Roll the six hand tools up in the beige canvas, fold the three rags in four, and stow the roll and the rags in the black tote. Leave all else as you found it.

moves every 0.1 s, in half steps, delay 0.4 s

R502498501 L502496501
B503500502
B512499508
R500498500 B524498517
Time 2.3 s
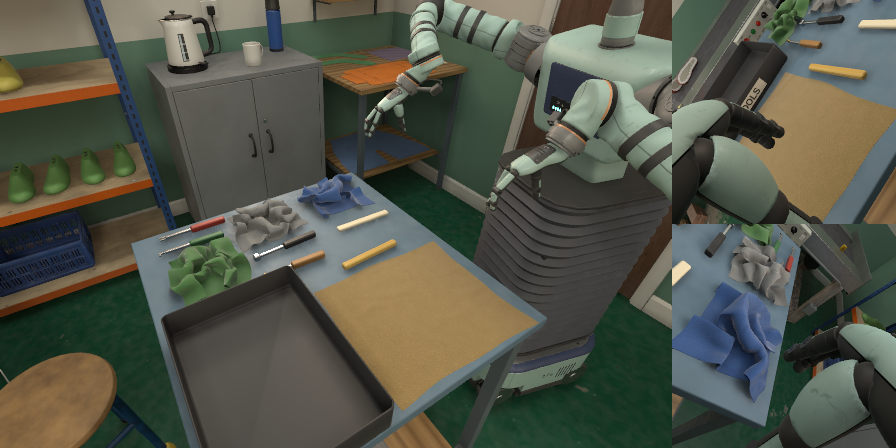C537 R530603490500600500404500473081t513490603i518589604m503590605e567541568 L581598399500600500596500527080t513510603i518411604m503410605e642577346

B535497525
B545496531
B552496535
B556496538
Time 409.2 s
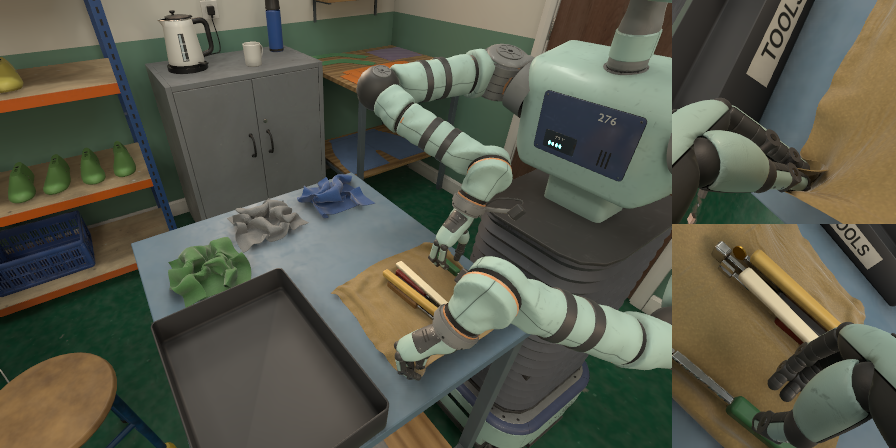C537 R556633394518598509413521455020t512523605i518555605m503556606e519561451 L528636333514599502598486512000t514464606i520457606m506460606e616608328

R510514506498494503500i500501500
R510514506496496507500
R510512506494498513500
R510510506491498518500
hold
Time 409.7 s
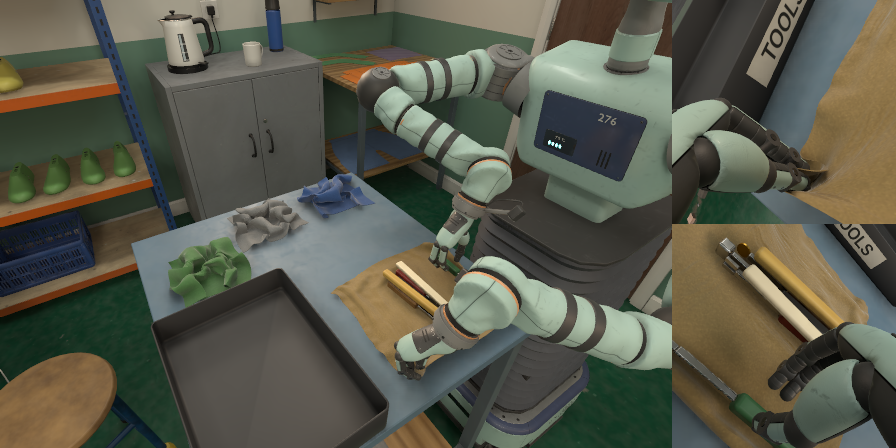C537 R556634394518598510414521453021t512523605i518556605m503557606e519562451 L528636333514599502598486512000t514464606i520457606m506460606e616608328

R503498502498500503500
hold
hold
R502498501t500504500i500497500m500496500
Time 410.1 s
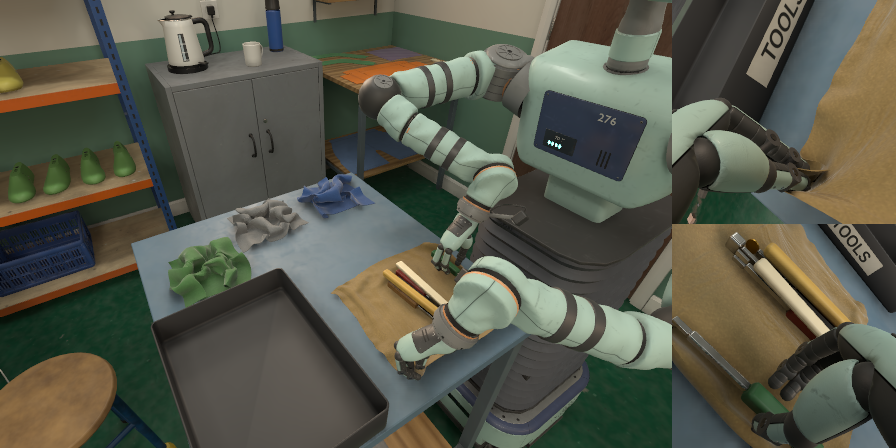C537 R558638396508600505414509450022t512522605i518556605m503557606e520565448 L528636333514599502598486512000t514464606i520457606m506460606e616608328

Rt500506500i500495500m500494500
Ri500495500m500494500
Rt500505500i500495500m500494500
Rt500501500m500499500
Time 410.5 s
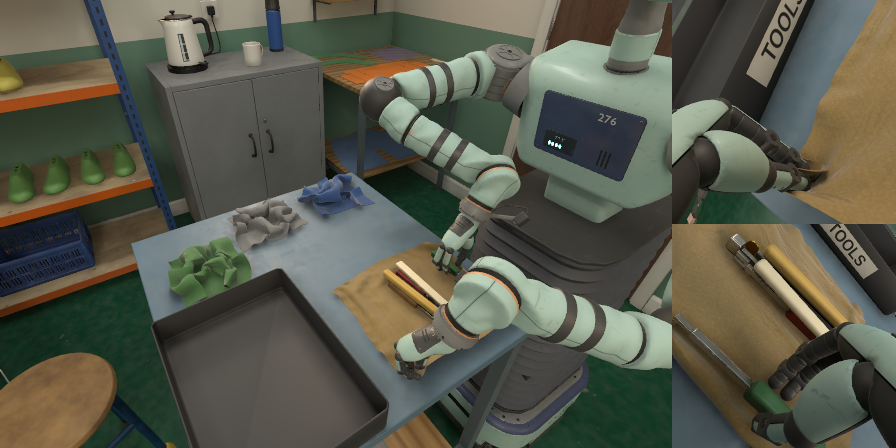C537 R558638396507600505414509450022t512522605i518556605m503557606e520565448 L528636333514599502598486512000t514464606i520457606m506460606e616608328

Rt501508497i500496498m501497498
Rt502515495i500492497m501495497
Rt502520492i499489495m500493496
Ri499488496m500493497
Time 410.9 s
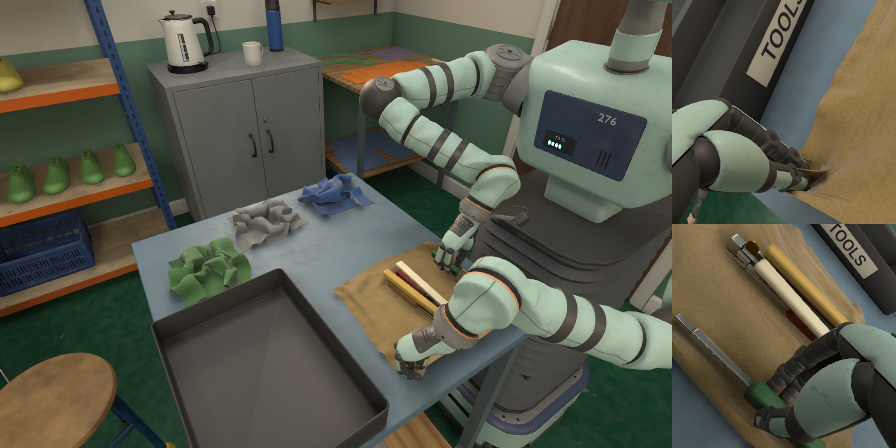C537 R558638396507600505414509450013t512526605i518551606m503551606e520566448 L528636333514599502598486512000t514464606i520457606m506460606e616608328

Rt502519493
hold
hold
hold
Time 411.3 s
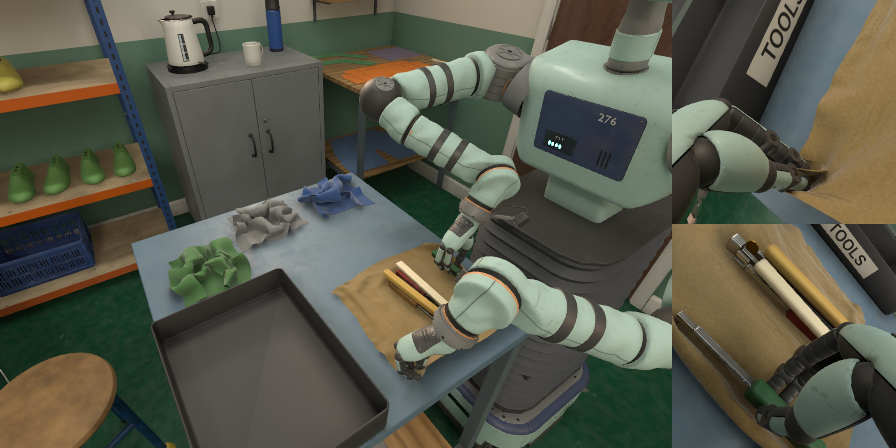C537 R558638396508600505414509450010t513528604i518551605m503551605e520566448 L528636333514599502598486512000t514464606i520457606m506460606e616608328

R498492499499500502500
R497486498
R495480497498498503500
R493478496498496503500
R493480496498498503500
